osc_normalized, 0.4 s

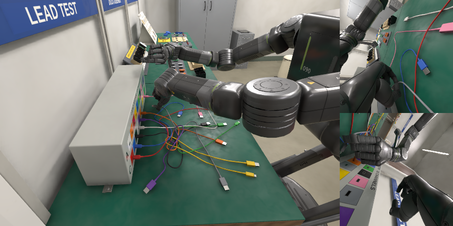R 658 -192 207, 90 44 2, -43 87 22, 10, tips 17 29 107, 17 65 108, 6 44 74, -10 40 66, -21 40 60. L 601 -137 21, 42 -17 -89, 25 97 -6, 0, tips 18 -38 107, 19 -51 109, 7 -45 63, -10 -43 56, -22 -42 51. Base. Camera 569 512 431, -2 -83 -56, -100 4 -2

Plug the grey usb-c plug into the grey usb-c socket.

[0.000, -0.003, -0.001, 0.000, 0.000, 0.000, 0.78, 0.000, 0.000, 0.000, 0.000, 0.000, 0.000, 0.000, 0.000, 0.000, 0.000, 0.000, 0.000, 0.000, 0.000, 0.000, 0.044, -0.122, -0.051, 0.187, 0.005, -0.017, 1.00, 0.000, 0.006, 0.003, 0.000, -0.006, 0.003, 0.000, 0.000, 0.000, 0.000, 0.000, 0.000, 0.000, 0.000, 0.000, 0.000, 0.000, 0.000]
